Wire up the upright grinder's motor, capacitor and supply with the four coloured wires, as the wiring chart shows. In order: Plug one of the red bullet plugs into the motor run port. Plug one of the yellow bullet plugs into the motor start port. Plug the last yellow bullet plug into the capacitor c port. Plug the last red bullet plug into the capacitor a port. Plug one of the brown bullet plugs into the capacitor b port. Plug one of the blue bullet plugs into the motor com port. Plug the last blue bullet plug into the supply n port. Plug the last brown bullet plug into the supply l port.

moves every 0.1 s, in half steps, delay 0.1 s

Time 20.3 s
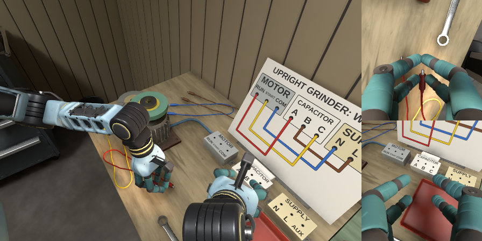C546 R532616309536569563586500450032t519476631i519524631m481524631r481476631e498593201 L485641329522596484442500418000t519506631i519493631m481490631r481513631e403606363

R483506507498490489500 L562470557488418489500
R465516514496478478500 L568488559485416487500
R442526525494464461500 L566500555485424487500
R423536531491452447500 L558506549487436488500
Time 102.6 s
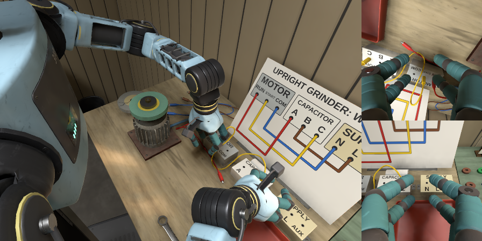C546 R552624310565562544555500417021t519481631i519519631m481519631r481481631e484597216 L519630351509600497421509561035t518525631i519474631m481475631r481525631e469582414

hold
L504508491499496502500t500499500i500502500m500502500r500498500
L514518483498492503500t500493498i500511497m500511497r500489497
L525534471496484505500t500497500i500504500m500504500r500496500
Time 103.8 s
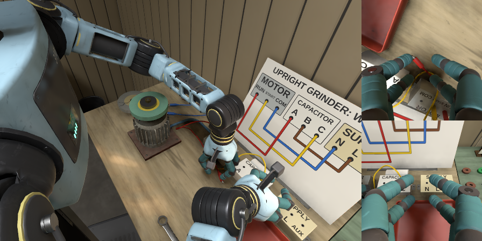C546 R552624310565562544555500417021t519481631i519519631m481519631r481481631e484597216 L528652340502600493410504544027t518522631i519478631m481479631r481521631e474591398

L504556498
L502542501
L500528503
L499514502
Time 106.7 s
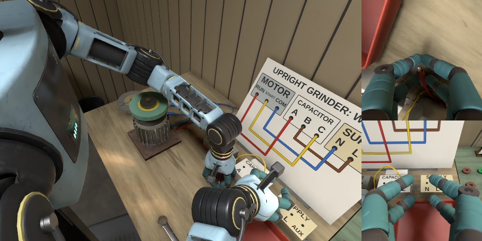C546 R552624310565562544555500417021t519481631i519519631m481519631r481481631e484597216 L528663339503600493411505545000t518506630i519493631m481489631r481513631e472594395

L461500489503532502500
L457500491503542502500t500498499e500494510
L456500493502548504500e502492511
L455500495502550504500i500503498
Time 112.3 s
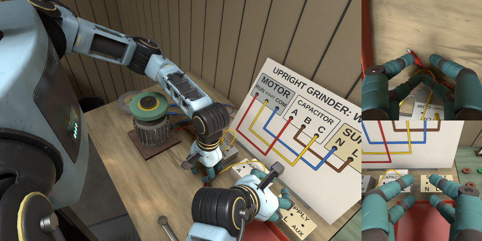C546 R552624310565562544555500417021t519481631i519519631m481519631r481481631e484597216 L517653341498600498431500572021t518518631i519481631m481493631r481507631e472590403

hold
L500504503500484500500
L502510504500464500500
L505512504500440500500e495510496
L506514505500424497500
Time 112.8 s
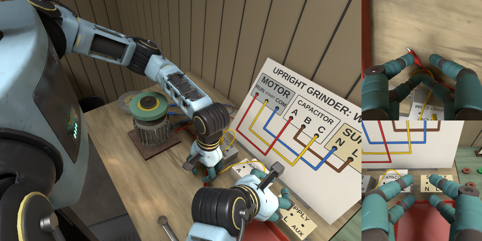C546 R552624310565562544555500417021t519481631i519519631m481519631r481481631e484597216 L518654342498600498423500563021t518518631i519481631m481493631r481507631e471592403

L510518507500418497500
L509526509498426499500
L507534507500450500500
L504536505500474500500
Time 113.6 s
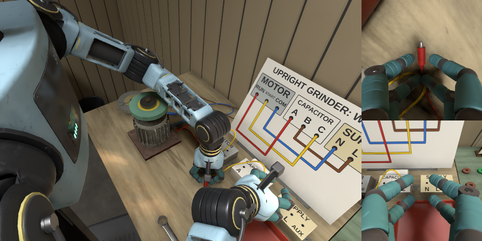C546 R552624310565562544555500417021t519481631i519519631m481519631r481481631e484597216 L520663343499600498401500516021t518518631i519482631m481493631r481507630e469596400

hold
hold
hold
hold
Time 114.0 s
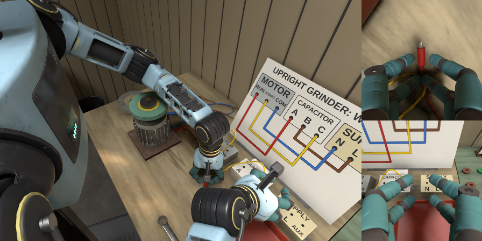C546 R552624310565562544555500417021t519481631i519519631m481519631r481481631e484597216 L520663343500600498401500517021t518518631i519482631m481493630r481507630e469596400

L496500499508498499500t500499500i500501500m500488501r500512501
L497498498520496497500m500486501r500514501
L496498495525494496500m500485501r500515501
L497498493525496496500i500501500m500489500r500505500
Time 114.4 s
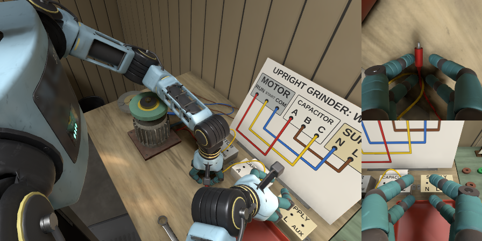C546 R552624310565562544555500417021t519481631i519519631m481519631r481481631e484597216 L520663343501600506401500515019t518517631i519482631m481482631r481519631e471596397

L497500493518496496500m500498500r500499500
L498504496t500498500i500502500r500498500
Lt501495498i500507498m500509498r500494498
Lt501492497i500512496m500513496r500490496
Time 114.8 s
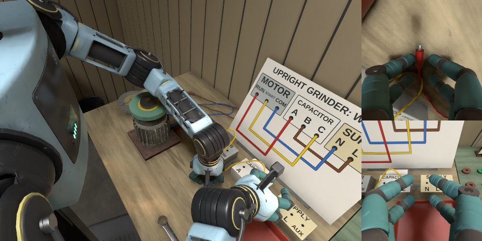C546 R552624310566562544555500417021t519481631i519519631m481519631r481481631e484597216 L520662342502599514401500513016t518517631i519484631m481481631r481518631e472596394

L500506500500500500500i500512495m500513496r500489496
L497504500t500496499i500506498m500506498r500494498
Lt500502502i500496502m500493503r500507503
Li500495502
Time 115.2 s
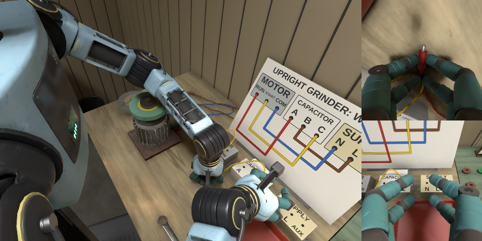C546 R552624310565562544555500417021t519481631i519519631m481519631r481481631e484597217 L520663342502599514401500513008t519512629i519489629m481490628r481510628e472596394

Lt500486497i500515493m500489503r500511503
Lt500480492
Lt500481492
Lt500484493i500516492
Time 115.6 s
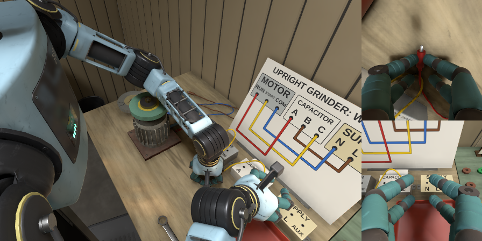C546 R552624310566562544555500417021t519481631i519519631m481519631r481481631e484597217 L519663342502599514401500513005t519508630i519487630m481480631r481520631e472596394

Li500517492
hold
Lt500486494i500518492
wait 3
L502502501
L502500501
L502498501
L499494502
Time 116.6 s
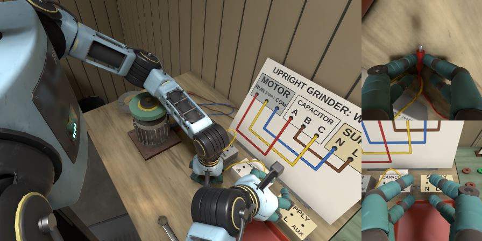C546 R552624310565562544555500417021t519481631i519519631m481519631r481481631e485597217 L520663342502599514401500513005t518508630i519487630m481479631r481521631e472596394

L497488500
L496482499
L497478498
L497474498
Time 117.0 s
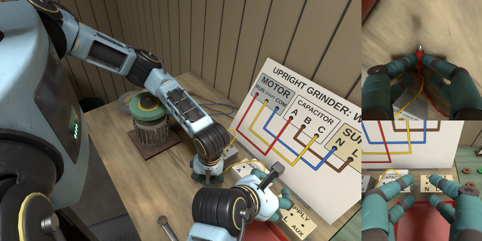C546 R552624310565562544555500417021t519481631i519519631m481519631r481481631e484597216 L520661342502599514401500513005t519507630i519486630m481479631r481521631e472595395

L498474499
L498478499
L498486499
hold
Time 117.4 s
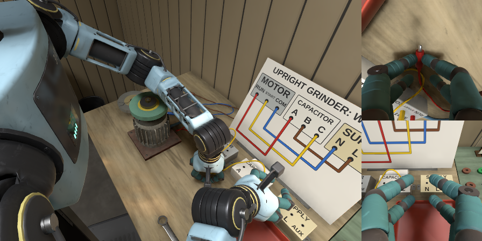C546 R552624310565562544555500417021t519481631i519519631m481519631r481481631e484597216 L520657342502599514401500513005t519507630i519486630m481479631r481521631e473594395

L497496500
hold
hold
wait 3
R493500510500494507500t500497500i500503500m500502500r500497500 L498482503
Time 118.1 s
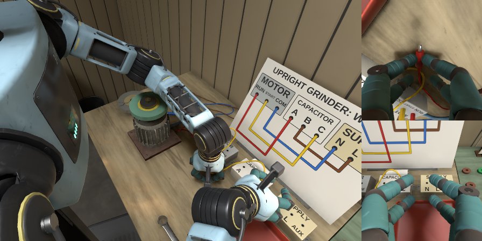C546 R552624310565562544555500417021t519481631i519519631m481519631r481481631e484597216 L520656341502599514401500513005t519507630i519486630m481479631r481521631e473594395

R489500519500488517500 L499462504500502500500
R486502529502478531500t500498500 L500432507501512496500e512472521
R483502537502472541500 L500414507503524490500e513462529
R482502542504466550500 L498412506504540484500
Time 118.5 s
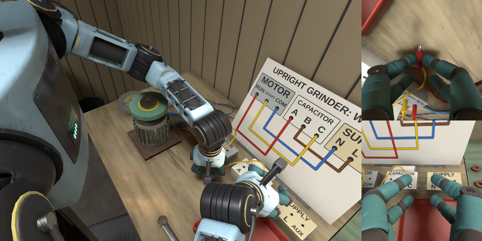C546 R550625314551570550563509423027t519478631i519521631m481521631r481478631e489595218 L520647342506599514402503519005t519507630i519486630m481479631r481521631e474591398

R480500545503462554500 L498422503508552479500
R480500545505460555500 L497440500513562475500
R480500545505460555500 L498456499516564474500
R480500545504460557500 L498474499519564474500
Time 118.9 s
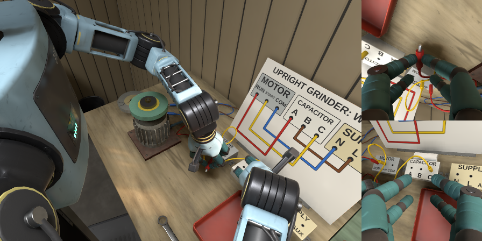C546 R546626321516579559571532438027t519478631i519522631m481521631r481478631e498595225 L520636342524596515414514550005t519507630i519486630m481479631r481521631e475585404

R480500545504460557500 L498486499521562474500
R480502545504460557500 L498498499524562473500
R480504545502460556500 L500504497526560474500
R478504544502460556500 L500512497526552477500
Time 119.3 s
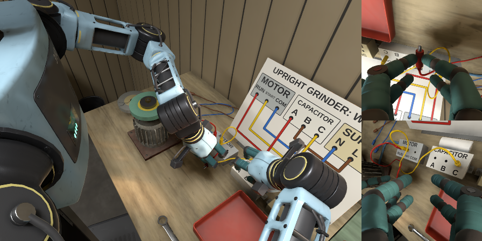C546 R543627329475577559569557455027t519478631i519522631m481521631r481478631e507597239 L521634342544588515441516579005t519507630i519486630m481479631r481521631e475581407

R480506542501462553500 L497516498524544480500e506482505
R480508538501466547500 L497516498519532484500
R479510532501472540500 L497514500514524488500
R479510526500480527500 L498510499
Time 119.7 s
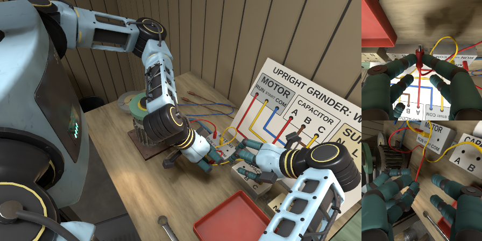C546 R539628335442564551557576469027t519478631i519522631m481521631r481478631e513596256 L522637342556581515461511591005t519507630i519486630m481479631r481521631e476579407

R479512519501488516500
R483510513500494507500
hold
hold
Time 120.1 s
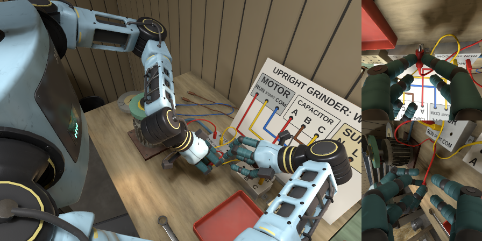C546 R536629338435559548553581473027t519478631i519522631m481521631r481478631e514595262 L522638341558580514464510593005t519507630i519486630m481479631r481521631e476579407

L497500500
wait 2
Lm500487501r500513501
Lm500482502r500518502
Lm500482501r500518501
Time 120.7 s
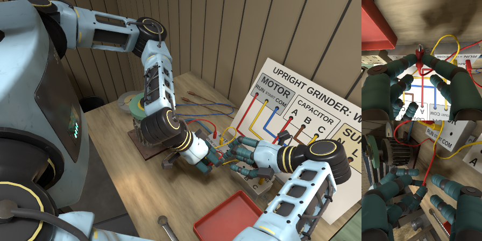C546 R536629338435559548553580472027t519478631i519522631m481521631r481478631e514595262 L522638341558581514463510593005t519507630i519486630m481474632r481526632e476579407

Lm500482500r500518500
Lm500482499r500518499
L497498500501502498500m500484498r500515498
Lr500510499
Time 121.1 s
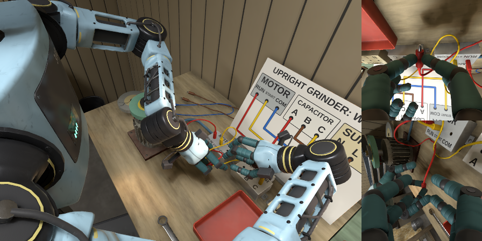C546 R536629338435559548553580472027t519478631i519522631m481521631r481478631e514595261 L522638341558581514463510593005t519507630i519486630m481452632r481548632e476579407

hold
hold
hold
hold
R490510507
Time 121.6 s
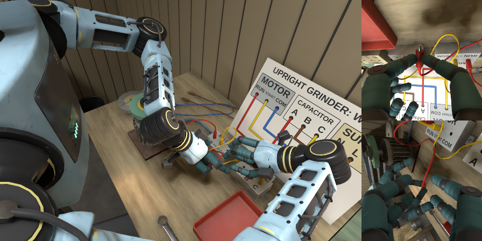C546 R536629338435559548553580472027t519478631i519522631m481521631r481478631e514595261 L522638342558580514464510593005t519507630i519486630m481444631r481555632e476579407

R479522515
R471532523
R467532525
R465530524
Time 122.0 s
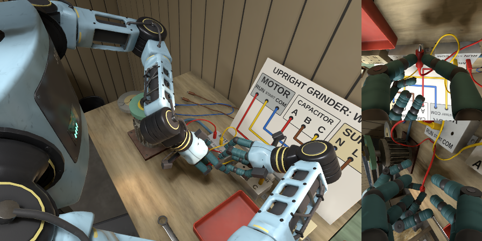C546 R533634341435559548553580472027t519478631i519522631m481521631r481478631e512598263 L522638342558580514464510593005t519507630i519486630m481444631r481555632e476579407

R468526521
R473522517
R478516514
R487510508
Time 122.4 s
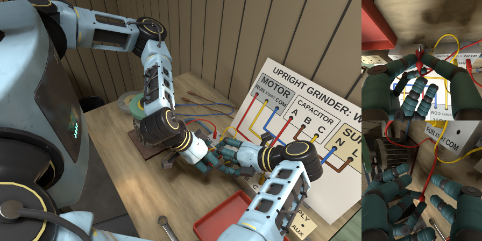C546 R528638344435559548553580472027t519478631i519522631m481521631r481478631e510600264 L522638342558580514464510593005t519507630i519486630m481444631r481555632e476579407

R492504504
hold
hold
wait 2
Rm500492501r500507502
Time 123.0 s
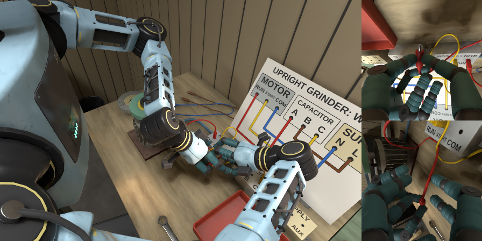C546 R527639345435559548553580472027t519478631i519522631m481521631r481478631e509600264 L522638342558580514464510593005t519507630i519486630m481444631r481555632e476579407

Rm500484494r500516494
Rm500484494r500516494
Rm500484493r500516493
Rm500485492r500515492
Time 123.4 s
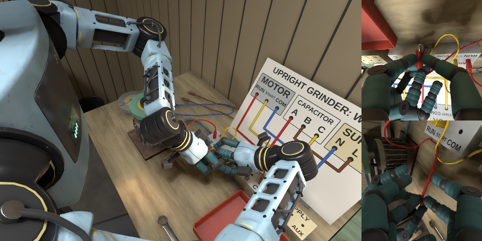C546 R527639345435559548553580472027t519478631i519522631m481509628r481491628e509600264 L522638342558580514464510593005t519507630i519486631m481444631r481555632e476579407

Rm500485492r500515492
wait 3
Lt500493497i500510496
Lt501500500i500501500
L494490498t500499500i500501500m500503500r500497500
L484472496t500499500m500506500r500494500
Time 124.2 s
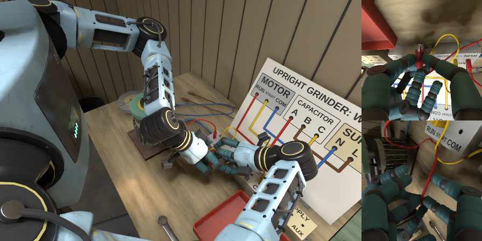C546 R527639345435559548553580472027t519478631i519522631m481509628r481491627e509600264 L521637341558580514464510593007t519508630i519484631m481445631r481555632e476579407

L471446499502502504500m500509500r500491500
L463420508506506512500t500501500i500500499m500510500r500490500
R503496500501502496500 L461412534512516524500t500514500i500489500m500511500r500490499
R514492498501506491500 L466420571517524534500t500518500m500511500r500491499
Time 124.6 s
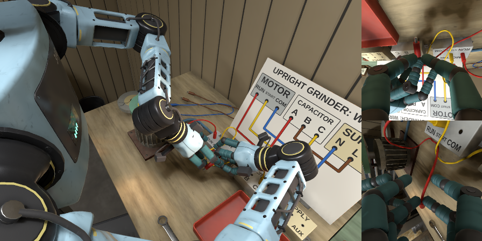C546 R528639345435559548553580472027t519478631i519522631m481509628r481491627e510600264 L516626343554583514467505594010t519510630i519484631m481455631r481545631e477574410

R522488496504514481500 L472442608520532541500t500515500m500511500r500491499
R525484496505522469500 L478464630518534543500m500511500r500491500
R523480495508530459500 L480480638516534543500i500498500m500510500r500490500
R522476494508534451500 L481492639514534542500m500510500r500490500e414454581
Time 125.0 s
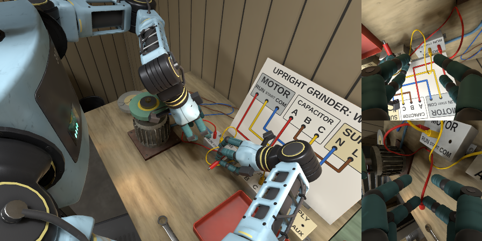C546 R532637345451567555562572468027t519478631i519522631m481509628r481491627e508601256 L512619362536592514487490599034t519525630i519475631m481468631r481534631e466565426

R517476493509534450500 L483500640512532541500r500491500
R515476496509534447500 L484508642511532540500m500504500
R514478498507536449500 L486514643508532537500
R516480499507536449500 L487520641505532538500
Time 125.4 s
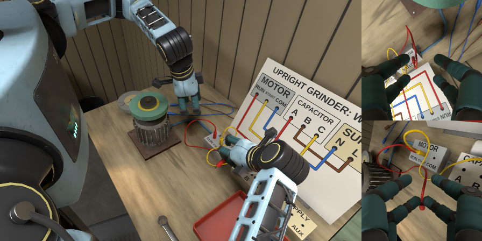C546 R536633344485574565573553457027t519478631i519522631m481509628r481491627e503603244 L509620386517597515509484598034t519525630i519475631m481474631r481526631e452560437

R514482501507536449500 L486524640503530537500
R514484501506534447500 L485530637502530536500
R515484503504534446500 L486536636501530533500
R518486506504536446500 L487542634501530533500
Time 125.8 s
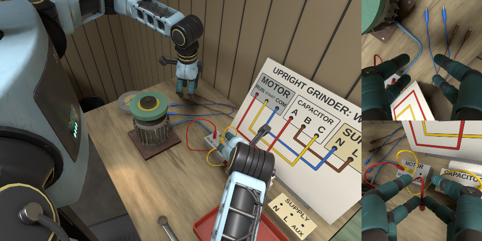C546 R540631344521571567576531442027t519478631i519522631m481509628r481491627e498605238 L506625409499599513530488595034t519525630i519475631m481474631r481525631e442559440

R523488509503536445500e462534515 L487548631499528532500
R528492513501538447500e461538531 L487556628498528530500e507508497
R534496517501534451500 L487562614497524528500
R541502522500530458500 L488564595498518520500
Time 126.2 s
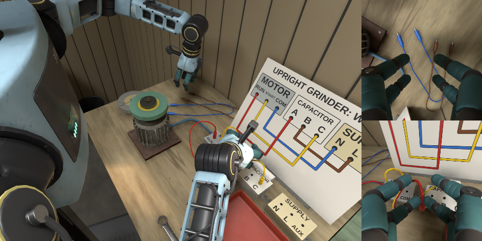C546 R545629346555559560568510428027t519478631i519522631m481509628r481491627e491610242 L504634431483598513547497588034t519525630i519475631m481474631r481525631e441561441

R542508520499522470500 L490560569501512513500
R540512519 L493550544
R531510515 L494536523
hold
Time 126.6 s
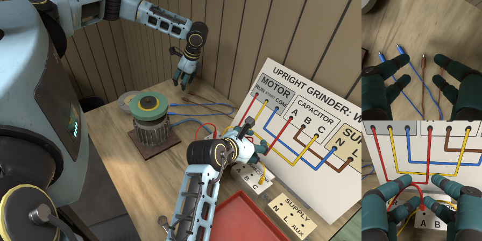C546 R553630350567551554562501422027t519478631i519522631m481509628r481491627e489614249 L503643441477597513551500586034t519525630i519475631m481474631r481525631e443564440

hold
hold
hold
hold
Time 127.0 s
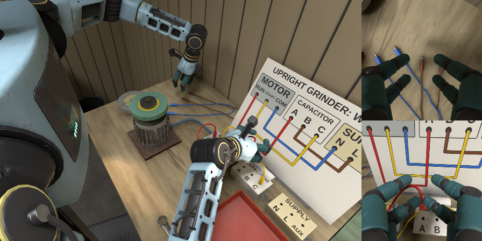C546 R554630350567551554562501421027t519478631i519522631m481509628r481491627e490614250 L502644441478597514551500586034t519525630i519475631m481474631r481525631e443564440

R500502497
R501502496 L501498496
hold
hold
hold
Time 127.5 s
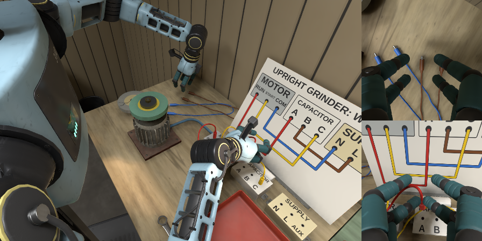C546 R554630350567551554562501421027t519478631i519522631m481509628r481491627e490614250 L503644441478597514551499586034t519525630i519475631m481474631r481525631e443564440

hold
R493510493501500498500
R488520489502500497500
R485528487504500495500
R485528487504500495500
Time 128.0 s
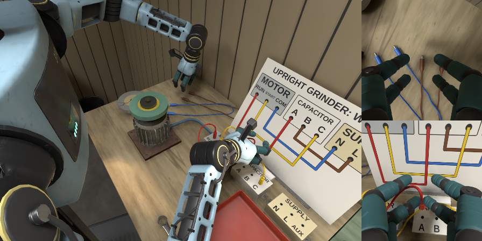C546 R553632349568550554562501421027t519478631i519522631m481509628r481491627e487614248 L503644441478597514551499586034t519525630i519475631m481474631r481525631e443564439

R488528489
R490530493502500497500e487504493
R494530495
R495530496
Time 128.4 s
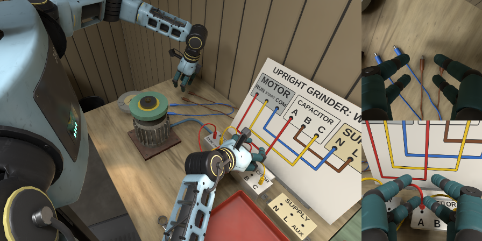C546 R551637348569548555562501421027t519478631i519522631m481509628r481491627e484615247 L503644441478597514551499586034t519525630i519475631m481474631r481525631e443564440

R497526498
R498522499
hold
hold
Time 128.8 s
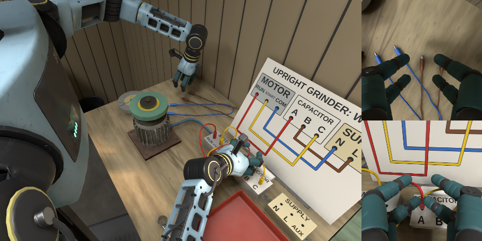C546 R551642348569547555562501421027t519478631i519522631m481509628r481491627e483616247 L503644441478597514551499586034t519525630i519475631m481474631r481525631e443564440

hold
hold
R500508497
R500512497
